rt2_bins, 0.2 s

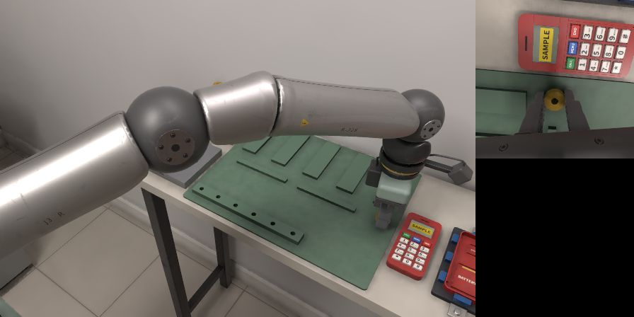R 630 -412 873, 0 0 -100, -98 -18 0, 24. Base. Camera 98 -479 1439, 60 45 -66, 57 -82 -4

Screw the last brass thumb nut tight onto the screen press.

0 127 142 144 128 128 138 255 128 128 128
